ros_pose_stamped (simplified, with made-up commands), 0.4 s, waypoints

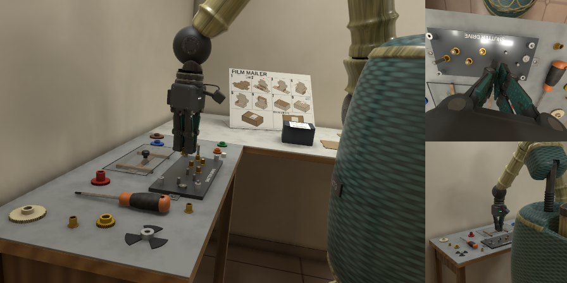R 523 -138 89, 1 0 -100, 30 95 1, 4. Base. Camera 405 589 293, 7 -97 -25, -99 -9 9
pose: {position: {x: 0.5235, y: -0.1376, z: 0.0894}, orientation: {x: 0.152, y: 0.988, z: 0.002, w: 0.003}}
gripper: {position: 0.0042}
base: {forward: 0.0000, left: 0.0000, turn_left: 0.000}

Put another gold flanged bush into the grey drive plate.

pose: {position: {x: 0.5133, y: -0.1470, z: 0.0559}, orientation: {x: 0.152, y: 0.988, z: -0.003, w: 0.000}}
gripper: {position: 0.0000}
base: {forward: -0.0001, left: 0.0000, turn_left: 0.000}
